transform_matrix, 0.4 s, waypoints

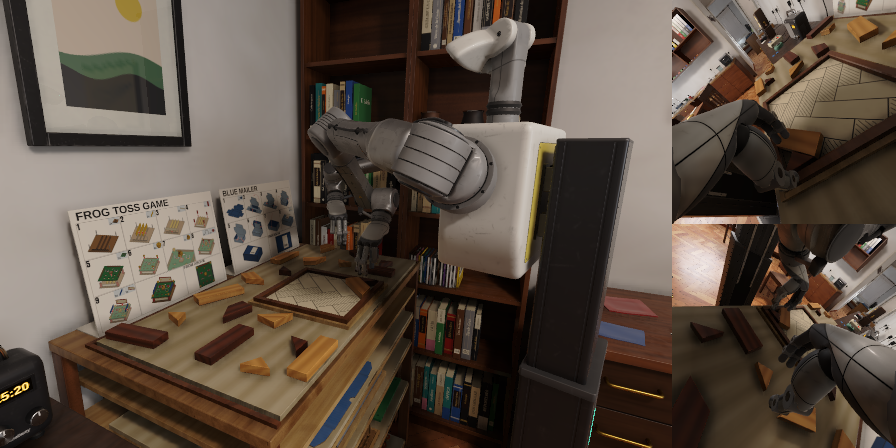R 645 -200 106, -3 3 -100, -70 72 4, 54, tips 13 16 134, 26 86 136, 7 86 135, -11 43 71. L 432 -73 78, -1 3 -100, 26 -97 -3, 53, tips 13 -16 134, 25 -85 135, 7 -86 135, -11 -43 71. Base. Camera -177 790 449, 63 -74 -22, -76 -65 1
right matrix: -0.715 -0.698 -0.026 0.645 -0.699 0.715 0.026 -0.200 0.001 0.037 -0.999 0.106; gripper: 0.054; thumb: 0.013 0.016 0.134; index: 0.026 0.086 0.136; middle: 0.007 0.086 0.135; ring: -0.011 0.043 0.071
left matrix: 0.967 0.256 -0.010 0.432 0.257 -0.966 0.030 -0.073 -0.002 -0.031 -1.000 0.078; gripper: 0.053; thumb: 0.013 -0.016 0.134; index: 0.025 -0.085 0.135; middle: 0.007 -0.086 0.135; ring: -0.011 -0.043 0.071
base: 0.000 0.000 0.000

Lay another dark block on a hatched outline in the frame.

right matrix: -0.715 -0.698 -0.026 0.645 -0.699 0.715 0.024 -0.200 0.002 0.036 -0.999 0.106; index: 0.025 0.086 0.136
left matrix: 0.816 0.577 -0.018 0.444 0.577 -0.816 0.027 -0.041 0.000 -0.033 -0.999 0.090; middle: 0.006 -0.086 0.135; ring: -0.011 -0.043 0.070
